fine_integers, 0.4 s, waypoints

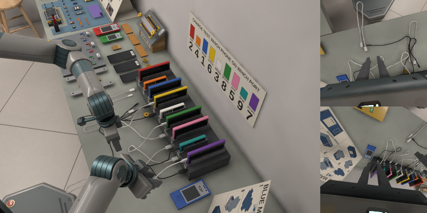R 594 -385 260, 51 16 -84, -26 96 3, 25. L 541 -122 126, 11 0 -99, 6 100 1, 26. Base. Camera 435 -801 1122, 26 60 -75, 92 -40 0
59407,-38468,25968,-3331,25610,1318,2476,54093,-12175,12638,963,30255,62,2575,0,0,0

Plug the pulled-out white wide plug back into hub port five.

59265,-38914,26035,-3444,25625,1086,2476,53710,-15862,6743,757,30530,-11,2575,-3,-2,0
